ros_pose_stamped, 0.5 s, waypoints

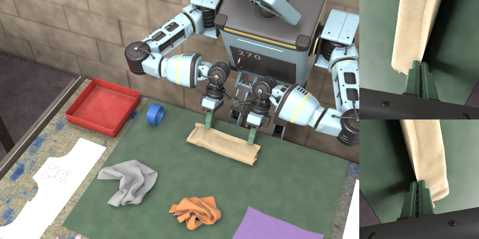R 424 -88 900, 42 0 -91, 91 -1 42, 2. L 428 81 900, 42 0 -91, -91 0 -42, 2. Base. Camera 1405 322 2158, -58 -31 -75, -44 90 -3
right_pose: {position: {x: 0.4242, y: -0.0877, z: 0.9004}, orientation: {x: 0.694, y: 0.686, z: 0.156, w: 0.151}}
right_gripper: {position: 0.0018}
left_pose: {position: {x: 0.4281, y: 0.0811, z: 0.8998}, orientation: {x: -0.690, y: 0.691, z: -0.152, w: 0.155}}
left_gripper: {position: 0.0019}
base: {forward: 0.0000, left: 0.0000, turn_left: 0.000}

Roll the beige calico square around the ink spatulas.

right_pose: {position: {x: 0.4171, y: -0.0871, z: 0.8947}, orientation: {x: 0.692, y: 0.685, z: 0.160, w: 0.161}}
right_gripper: {position: 0.0034}
left_pose: {position: {x: 0.4231, y: 0.0816, z: 0.8941}, orientation: {x: -0.688, y: 0.689, z: -0.158, w: 0.163}}
left_gripper: {position: 0.0044}
base: {forward: -0.0001, left: -0.0001, turn_left: 0.000}
